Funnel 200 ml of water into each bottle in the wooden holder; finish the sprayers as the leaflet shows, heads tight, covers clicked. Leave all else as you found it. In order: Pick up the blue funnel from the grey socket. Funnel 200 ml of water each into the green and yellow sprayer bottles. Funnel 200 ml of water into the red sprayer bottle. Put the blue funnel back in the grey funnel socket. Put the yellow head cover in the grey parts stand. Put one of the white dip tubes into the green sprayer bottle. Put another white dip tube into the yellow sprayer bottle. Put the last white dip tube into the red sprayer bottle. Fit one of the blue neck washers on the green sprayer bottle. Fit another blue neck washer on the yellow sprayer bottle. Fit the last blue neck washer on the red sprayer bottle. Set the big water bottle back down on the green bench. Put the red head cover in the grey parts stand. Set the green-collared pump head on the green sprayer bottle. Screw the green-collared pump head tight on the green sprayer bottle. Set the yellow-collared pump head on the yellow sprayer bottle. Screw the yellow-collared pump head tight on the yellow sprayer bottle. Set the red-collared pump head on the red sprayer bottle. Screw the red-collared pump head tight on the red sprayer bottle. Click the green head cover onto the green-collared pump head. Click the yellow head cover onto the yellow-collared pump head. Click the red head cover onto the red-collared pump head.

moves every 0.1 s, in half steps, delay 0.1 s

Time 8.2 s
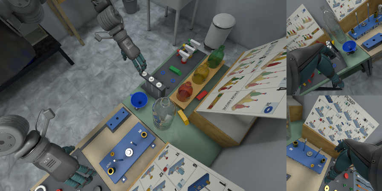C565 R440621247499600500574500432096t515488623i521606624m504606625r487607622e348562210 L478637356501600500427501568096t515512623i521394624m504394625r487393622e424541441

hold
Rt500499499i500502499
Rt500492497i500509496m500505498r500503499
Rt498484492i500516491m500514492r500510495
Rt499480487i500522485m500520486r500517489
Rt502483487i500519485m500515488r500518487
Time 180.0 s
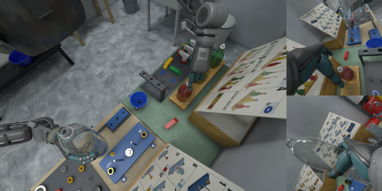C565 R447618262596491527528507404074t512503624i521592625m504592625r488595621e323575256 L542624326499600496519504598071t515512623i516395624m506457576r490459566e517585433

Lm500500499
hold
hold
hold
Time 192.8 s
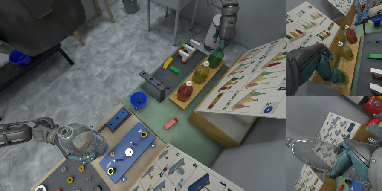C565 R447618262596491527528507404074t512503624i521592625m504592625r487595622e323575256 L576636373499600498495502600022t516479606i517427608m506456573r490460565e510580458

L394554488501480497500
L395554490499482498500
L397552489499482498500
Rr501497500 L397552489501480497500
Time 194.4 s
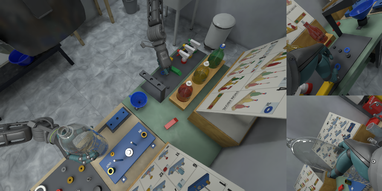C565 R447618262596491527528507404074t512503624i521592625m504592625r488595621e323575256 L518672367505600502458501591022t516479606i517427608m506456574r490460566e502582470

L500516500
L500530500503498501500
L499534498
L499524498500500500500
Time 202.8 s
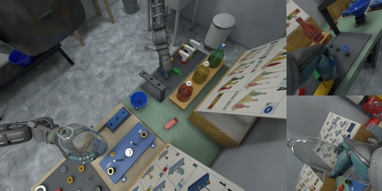C565 R447618262596491527528507404074t512503624i521592625m504592625r487594621e323575256 L520679365500600500464500593010t518471606i518436607m506456572r490460564e502587467

hold
Lm500500497r500500497
hold
L500498500m500500497r500499497
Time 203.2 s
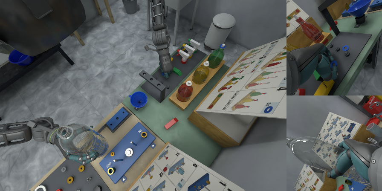C565 R447618262596491527528507404074t512503624i521592625m504592625r487594621e323575256 L520679365500600500464500593010t518471607i518436608m507456568r490460560e502587467

L500492500
L499486498m500500497
Rt501523499r501497500 L499478498m500499498r500499499
L502468499
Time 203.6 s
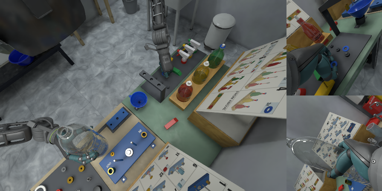C565 R447618262596491527528507404074t512503624i521592625m504592625r487594621e323575256 L519677365500600500464500593010t517471607i518437608m507456565r490459558e502585468

L506448500
L513428495500504500500
L538416487502512499500
L561416480502518499500
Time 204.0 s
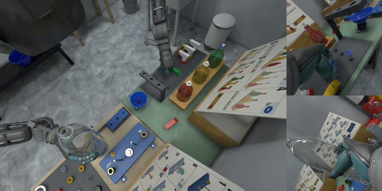C565 R447618262596491527528507404074t512503624i521592625m504592625r488594621e323575256 L521665365500600500466500594011t517471607i518437608m507455564r490458557e503579470

L577416476500520500500
L580418473498522501500
L581422472501522502500
L585426470500522500500
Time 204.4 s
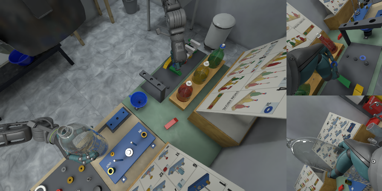C565 R447618262596491527528507404074t512503624i521592625m504592625r488594621e323575256 L537648360500600500480500598011t517471607i518437608m507455564r490458557e506579465

L589430469500522500500
L590436471500522500500
L590440471500522500500
L584450473500520500500
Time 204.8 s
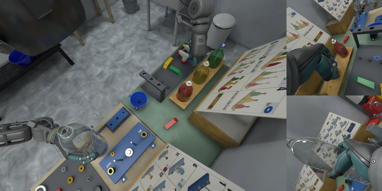C565 R447618262596491527528507404074t512503624i521592625m504592625r488594621e323575256 L552635355500600500493500600011t517471607i518436608m507455564r490458557e510582457

L563476479500514500500
Rt503524500i501486501 L538502487499508498500
R498500501 L516510496501504497500
hold
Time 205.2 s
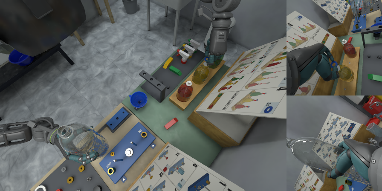C565 R447618262596491527528507404074t512503624i521592625m504592625r488594621e323575256 L566630350500600500504500600011t517471607i518436608m507455564r490458557e514585444

hold
L502502499499500503500
L504506500500500515500
L506512500500500528500
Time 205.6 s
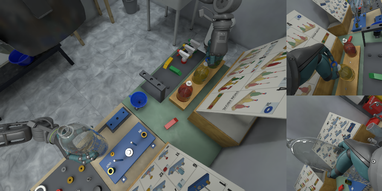C565 R447618262596491527528507404074t512503624i521592625m504592625r488594621e323575256 L566630350499600500505500600011t517471607i518436608m507455564r490458557e514585443

L506512498501500523500
L502512499
L499512503
L498514501e498498505
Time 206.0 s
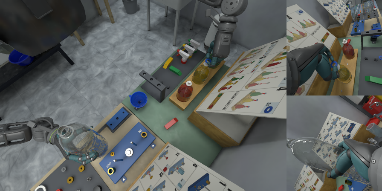C565 R447618262596491527528507404074t512503624i521592625m504592625r488594621e323575256 L566632350485599500505500600011t517471607i518436608m507455564r490458557e515587438

L499516498e501496502
L501514497e498502501
L502516499e497506499
Rt504524499r499497501 L501514497
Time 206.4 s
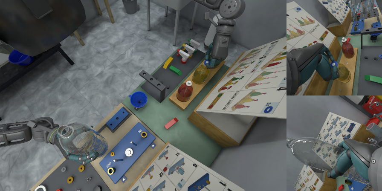C565 R447618262596491527528507404074t512503624i521592625m504592625r488594621e323575256 L566636350486599500505500600011t517471607i518436608m507455564r490458557e515588438

hold
hold
L500500500
hold
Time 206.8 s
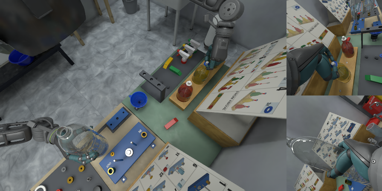C565 R447618262596491527528507404074t513503624i521592625m504592625r488594622e323575256 L566637350486599501505500600011t517471607i518436608m507455564r490458557e515588437

hold
Lt500498499i500502499
L500498500t500499500i500501500
Lt500502500i500498500
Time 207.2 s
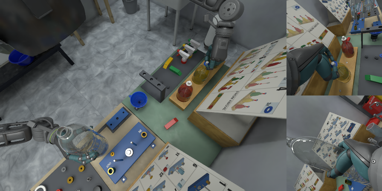C565 R447618262596491527528507404074t513503624i521592625m504592625r488594622e323575256 L566637350486599501505500600011t517471607i518436608m507455564r490458557e515588437

Rt501523499i500486500r500498500 L502492499t500505500i500495500
L500474500t499509501i499491500m500501502r500501502
L493458499500502500500t499506500m500501505r500501505
L461478500499514496500t499503499m500500506r500501506
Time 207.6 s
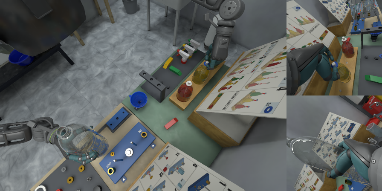C565 R447618262596491527528507404074t513503624i521591625m504592625r488595622e323575256 L566634350486599501505500600020t517478608i517430608m507456566r490459558e515586438

L426514499496528495500m500500506r500501506
R498500501501500502500 L401544501496538495500m500500505
L397554500496540495500
L396556498498540494500r500500501
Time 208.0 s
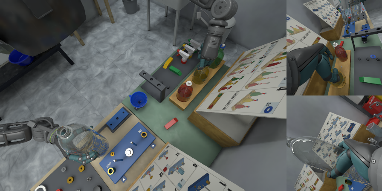C565 R447618262596491527528508404074t512503624i521591625m504592625r488595622e322575256 L551637350490599501525502597022t516479606i517427608m507456573r490460565e513589445

R502498499 L397558500498540494500
L397560500496540495500e491512514
L399564501496540495500
L402564502496540495500
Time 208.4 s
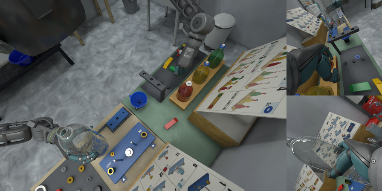C565 R447618262596491527528508404074t512503624i521591625m504592625r488595622e323574256 L533648350494600501548502588022t516479606i517427608m507456574r490460566e511591448

L404566502498538494500
L408568502498536494500
L420568504498534494500
L447564502497522497500
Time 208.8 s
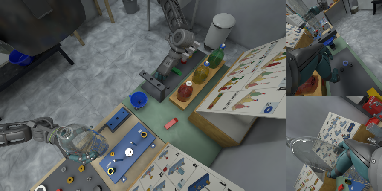C565 R447618262596491527528508404074t512503624i521591625m504592625r488595622e323574256 L511663351499600500572500569022t516479606i517427608m506456574r490460566e508597448

L477552501497510499500
L496532500
hold
hold
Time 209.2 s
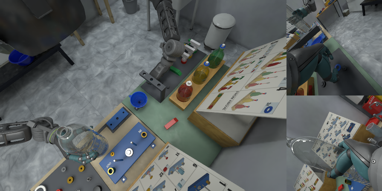C565 R447618262596491527528508404074t512503624i521591625m504592625r488595622e323574256 L506673351500600499577500563022t516479606i517427608m506456574r490460566e507600447

hold
hold
L500502500
L501514502503500501500
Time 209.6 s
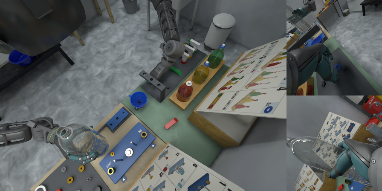C565 R447618262596491527528508404074t512503624i521591625m504592625r488595622e323574256 L506673351500600499577500564022t516479606i517427608m506456574r490460566e507600447

L501530504
L501532502502502499500
L500524500
L500514500
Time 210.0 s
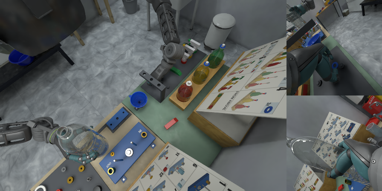C565 R447618262596491527528508404074t512503624i521591625m504592625r488595622e323574256 L506678351500600501578500563022t516479606i517427608m506456574r490460566e506603446

L500510500
hold
L501504502
hold
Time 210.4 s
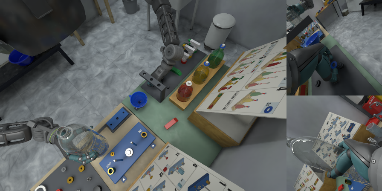C565 R447618262596491527528508404074t512503624i521591625m504592625r488595622e323574256 L506679351500600500578500563022t516479606i517428607m506456574r490460566e506603445

Li499499501
hold
hold
Lt501495500i500504501
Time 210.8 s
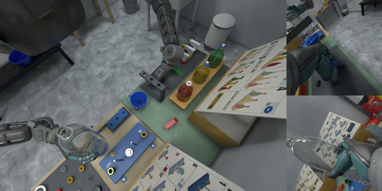C565 R447618262596491527528508404074t512503624i521591625m504592625r488595622e323574256 L506679351500600500578500563022t516479606i517428607m506456574r490460566e506603445

L500502500
hold
Li500504501
L501502502t500499500i500504500
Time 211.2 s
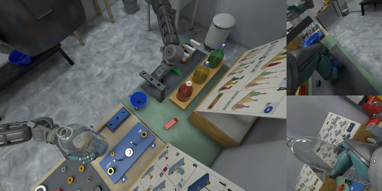C565 R447618262596491527528508404074t512503624i521591625m504592625r488595622e323574256 L506679351500600500578500563016t517475606i517431607m507456574r490460566e506603445

Lt499503500i500504500
Li500504500
Li501504501
Li500504501
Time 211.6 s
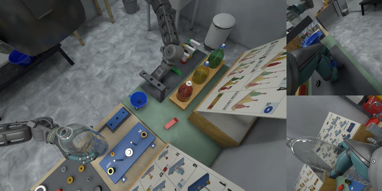C565 R447618262596491527528508404074t512503624i521591625m504592625r488595622e323574256 L506679351500600500578500563015t517476606i518436607m507456574r490460566e506603445

Li500504501
Li500504500
Li500505500
hold
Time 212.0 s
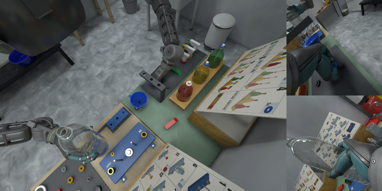C565 R447618262596491527528508404074t512503624i521591625m504592625r488595622e323574256 L506679351500600500578500563014t516477606i518441607m507456574r490460566e506603445

Li500499500
Lt500497499i500501499m500500499r500500499
Lt501495499i501503499m500500497r500500497
hold
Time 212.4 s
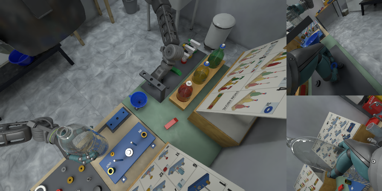C565 R447618262596491527528508404074t512503624i521591625m504592625r488595622e323574256 L506679351500600500578499563013t516477606i518441607m507456573r490460565e506603446

Lm500500497r500500497
Lt500498498i500504498m500500497r500500497
Lm500500497
Lm500500497r500500497
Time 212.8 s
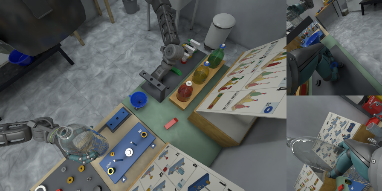C565 R447618262596491527528508404074t512503624i521591625m504592625r488595622e323574256 L507679351500600501578499563012t517475607i518440608m507456569r490460561e506603446

L500496500
L499490498t500498499m500500497r500499498
Ri499486501r501498500 L499482498
L499476498
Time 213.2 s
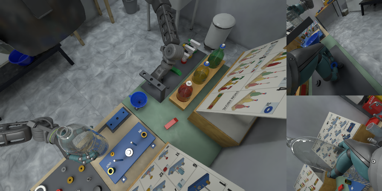C565 R447618262596491527528508404074t512503624i521591625m504592625r488595622e323575256 L506677351500600501578499563012t517475607i518440608m507456566r490459559e507602446

L504462499500498500500i501505498m500499499r500499499
L506444498
L522428491500490500500
L545420482500478500500
